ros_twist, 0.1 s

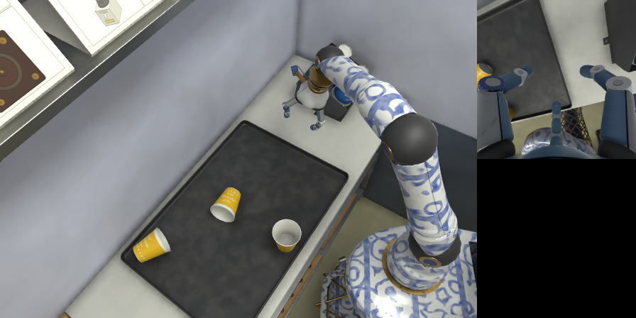R 393 -379 207, 20 -13 -97, -95 -25 -16, 84, tips 0 -50 147, 43 25 147, -43 25 146. Base. Camera 399 397 1111, 15 -54 -83, -98 -16 -7

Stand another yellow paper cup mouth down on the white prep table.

twist: {linear: {x: 0.211, y: 0.240, z: -0.058}, angular: {x: 0.10, y: 0.02, z: 0.03}}
gripper: {position: 0.084}
thumb: {thumb_x: 0.000, thumb_y: 0.000, thumb_z: 0.000}
index: {index_x: 0.000, index_y: 0.000, index_z: 0.000}
middle: {middle_x: 0.000, middle_y: 0.000, middle_z: 0.000}
cmd_vel: {linear: {x: 0.000, y: 0.000}, angular: {z: 0.00}}
